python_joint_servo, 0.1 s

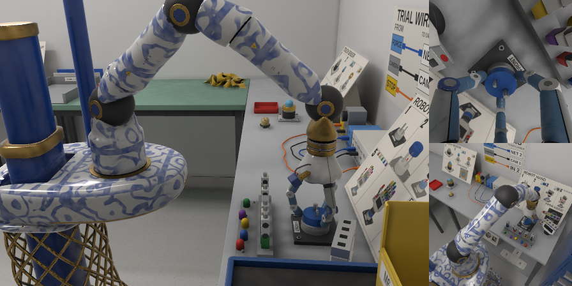R joints 31 43 18 91 -16 49 -113, 547 -165 847, 0 0 -100, -28 96 0, 55, tips 0 -36 146, 31 19 147, -29 17 147. Torso joints 500. Base. Camera 378 -903 1311, -7 93 -37, 100 6 -4
arm.servo_j([0.545, 0.744, 0.311, 1.586, -0.276, 0.852, -1.978])
arm.gripper.move(0.055)
arm.move_thumb(0.000, -0.036, 0.146)
arm.move_index(0.031, 0.019, 0.147)
arm.move_middle(-0.029, 0.017, 0.147)
torso.move(0.500)
base.move(0.000, 0.000, 0.000)

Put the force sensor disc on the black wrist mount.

arm.servo_j([0.545, 0.744, 0.311, 1.587, -0.276, 0.851, -1.978])
arm.gripper.move(0.069)
arm.move_thumb(0.000, -0.045, 0.146)
arm.move_index(0.038, 0.022, 0.147)
arm.move_middle(-0.038, 0.022, 0.147)
